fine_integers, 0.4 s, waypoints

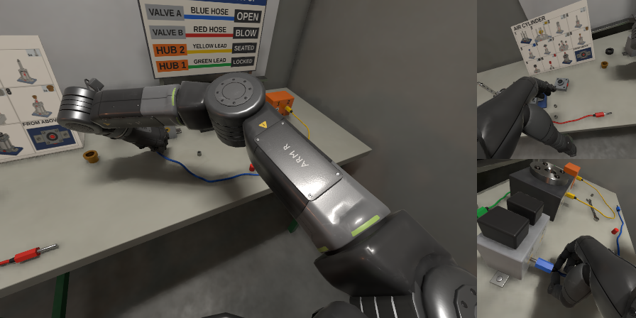R 646 -96 30, 31 -3 -95, -11 -99 0, 0, tips 17 35 107, 19 55 108, 6 44 74, -10 40 66, -22 39 59. L 413 302 240, 5 -31 -95, -99 -17 0, 96, tips 15 12 123, 21 -106 124, 4 -106 125, -13 -107 122, -28 -104 102. Base. Head -33 36. Camera 159 -45 432, 56 -44 -70, -54 -84 10
64557,-9599,3031,30829,-1764,4937,0,1731,3489,10681,1857,5526,10844,634,4369,7419,-987,4018,6627,-2169,3948,5936,41300,30222,24011,22278,-18833,3529,9600,1510,1202,12308,2109,-10569,12423,400,-10624,12529,-1253,-10687,12156,-2815,-10441,10219,0,0,0,-5768,6267

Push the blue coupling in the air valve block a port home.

66075,-9922,3092,30826,-1754,4962,0,1895,4526,10099,2164,4406,10140,633,4378,7130,-987,4018,6327,-2069,3948,5736,41275,30214,24014,22260,-18848,3526,9600,1505,1197,12309,2108,-10566,12423,400,-10620,12530,-1253,-10688,12155,-2814,-10438,10222,13,-7,3,-5741,6271
